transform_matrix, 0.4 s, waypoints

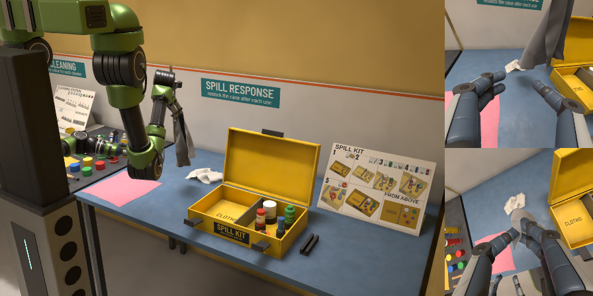R 553 -23 1243, 54 -1 -84, -27 -95 -16, 0, tips 0 -7 146, 12 3 147, -12 1 147. L 421 110 1086, 91 -24 -35, -26 -97 0, 44, tips 0 31 146, 12 -30 147, -12 -30 147. Base. Camera -700 -1067 1736, 78 50 -38, 54 -84 -1
right matrix: 0.799 -0.269 0.537 0.553 -0.314 -0.950 -0.008 -0.023 0.512 -0.162 -0.843 1.243; gripper: 0.000; thumb: 0.000 -0.007 0.146; index: 0.012 0.003 0.147; middle: -0.012 0.001 0.147
left matrix: 0.333 -0.258 0.907 0.421 -0.092 -0.966 -0.241 0.110 0.938 -0.003 -0.346 1.086; gripper: 0.044; thumb: 0.000 0.031 0.146; index: 0.012 -0.030 0.147; middle: -0.012 -0.030 0.147
base: 0.000 0.000 0.000

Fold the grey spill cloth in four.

right matrix: 0.799 -0.269 0.538 0.552 -0.314 -0.949 -0.008 -0.023 0.513 -0.163 -0.843 1.243; thumb: 0.000 0.015 0.133; index: 0.012 -0.016 0.137; middle: -0.012 -0.017 0.137
left matrix: 0.333 -0.258 0.907 0.420 -0.092 -0.966 -0.242 0.110 0.939 -0.003 -0.345 1.086; thumb: 0.000 0.032 0.146
